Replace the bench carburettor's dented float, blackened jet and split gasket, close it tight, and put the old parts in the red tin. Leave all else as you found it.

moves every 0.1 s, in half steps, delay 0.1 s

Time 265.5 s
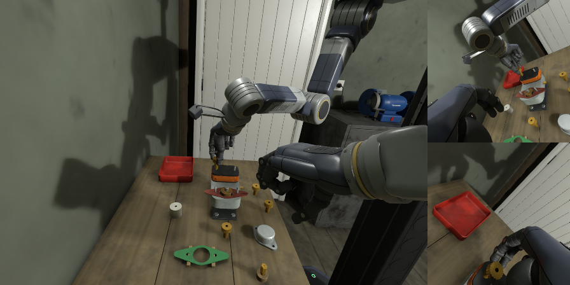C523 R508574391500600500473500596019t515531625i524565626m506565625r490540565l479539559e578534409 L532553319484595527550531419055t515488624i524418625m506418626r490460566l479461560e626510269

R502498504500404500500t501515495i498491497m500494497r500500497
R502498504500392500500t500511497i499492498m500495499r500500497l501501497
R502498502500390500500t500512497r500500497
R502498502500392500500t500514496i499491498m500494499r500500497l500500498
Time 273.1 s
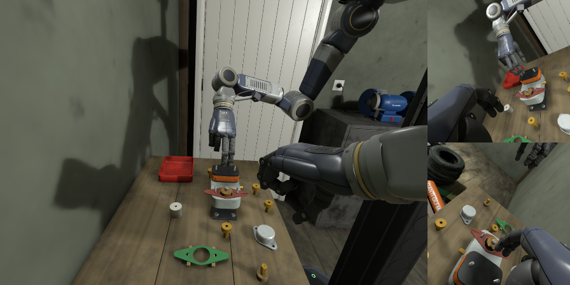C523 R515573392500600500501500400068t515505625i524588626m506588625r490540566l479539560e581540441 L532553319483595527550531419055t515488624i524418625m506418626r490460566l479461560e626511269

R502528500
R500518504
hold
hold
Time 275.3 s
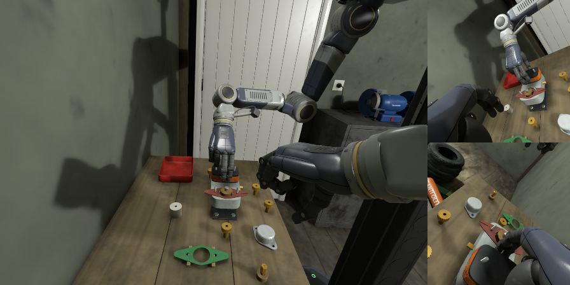C523 R515584391500600500500500400054t515513625i523582626m506582625r490540563l479539557e584542440 L532553319483595527550531419055t515488624i524418625m506418626r490460566l479461560e626511269

Rl500500498
Rt500513499r500500497l500500498
R502496502t500514499l500500498
R502482502i500495500r500501497l500501498
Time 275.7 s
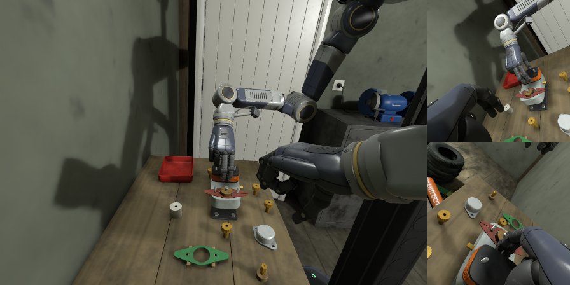C523 R515584391500600500500500400053t515512624i524581625m506581625r491540560l479539554e584542440 L532553319483595527550531419055t515488624i524418625m506418626r490460566l479461560e626511269

R502466502
R502458502
R502454502r499501498l500501499
R502444504
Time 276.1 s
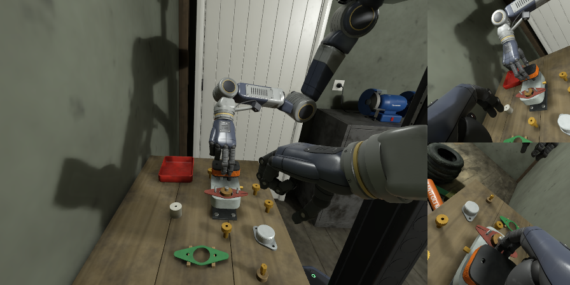C523 R515578391500600500500500400053t515513625i524581625m506581625r491541558l479540552e583541440 L532553319483595527550531419055t515488624i524418625m506418626r490460566l479461560e626511269

R504440506500502500500
R514456519500508500500
R525482534500516500500r500502499l500501499
R538512551500528500500
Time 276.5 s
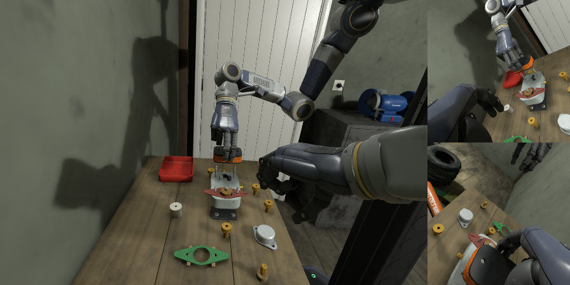C523 R516567392500600500497500400053t515513625i524581625m506581625r490542556l478541552e582541440 L532553319484595527550531419055t515488624i524418625m506418626r490460566l479461560e626511269

R550534566500536500500
R558546576500540500500
R559550580500542500500
R552558572500538500500
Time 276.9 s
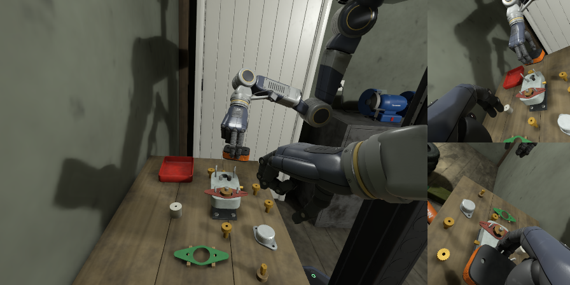C523 R526573406500600500472500404053t515513625i524581625m506581625r490543556l478542551e602545438 L532553319483595527550531419055t515488624i524418625m506418626r490460566l479461560e626511269

R543568557500530500500
R525578534500518500500
R511582515502508500500
R504566506
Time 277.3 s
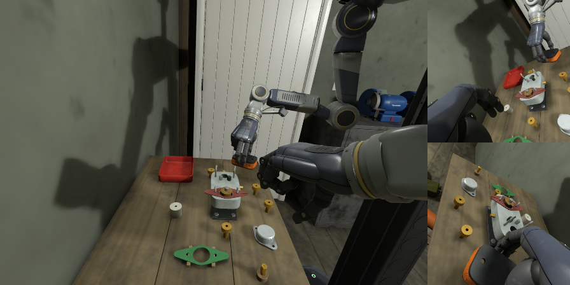C523 R535588418499600499451499413053t515513625i524581625m506581625r490543556l478542551e619545432 L532552319483595527550531419055t515488624i524418625m506418626r490460566l479461560e626511269

R502542502500500500500
R502520500
hold
hold
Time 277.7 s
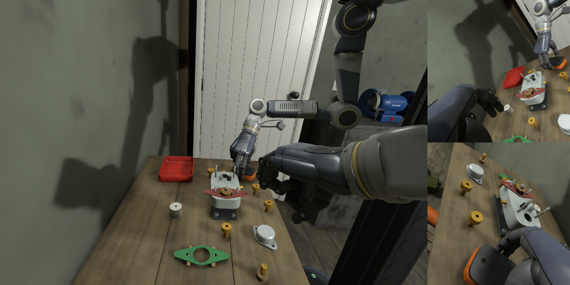C523 R535599418500600500450500414053t515513625i524581625m506581625r490543556l478542551e620545431 L532553319483595527550531419055t515488624i524418625m506418626r490460566l479461560e626511269

hold
R500510502
R500520502t501510499i499496500m500494499
R502514502t500503500i500499500m500498500
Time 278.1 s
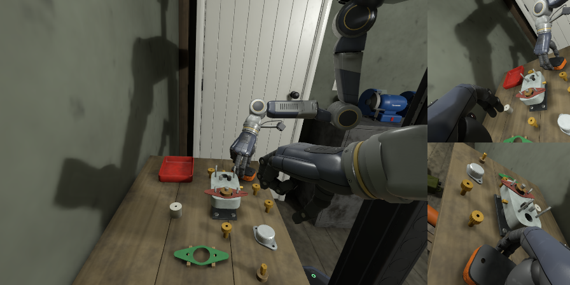C523 R535600418500600500450500413053t515513625i524581625m506581625r490543556l478542551e620545431 L532553319483595527550531419055t515488624i524418625m506418626r490460566l479461560e626511269

R502502502t500499500i500501500m500501500
Rt500498500i500502500m500502500
Rt500497500i500504500m500503500
Rt500496500i500504500m500504500
